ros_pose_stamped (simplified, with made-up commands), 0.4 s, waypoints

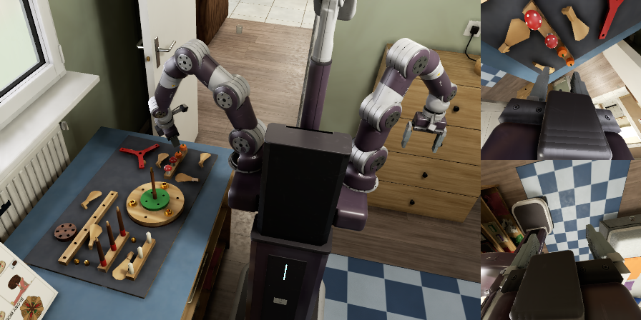R 243 -372 314, 0 0 -100, 0 -100 0, 94. L 232 539 161, 39 -6 -92, 70 66 26, 44. Base. Camera -994 54 1166, 75 13 -65, 21 -98 5
right_pose: {position: {x: 0.2435, y: -0.3724, z: 0.3140}, orientation: {x: 1.000, y: 0.000, z: 0.000, w: 0.001}}
right_gripper: {position: 0.0940}
left_pose: {position: {x: 0.2320, y: 0.5389, z: 0.1606}, orientation: {x: 0.407, y: 0.891, z: 0.056, w: 0.193}}
left_gripper: {position: 0.0441}
base: {forward: 0.0000, left: 0.0000, turn_left: 0.000}

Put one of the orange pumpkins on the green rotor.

right_pose: {position: {x: 0.2437, y: -0.3724, z: 0.3138}, orientation: {x: 1.000, y: 0.000, z: -0.001, w: 0.002}}
left_pose: {position: {x: 0.3104, y: 0.5382, z: 0.1106}, orientation: {x: 0.202, y: 0.944, z: -0.018, w: 0.260}}
base: {forward: 0.0000, left: 0.0001, turn_left: 0.000}
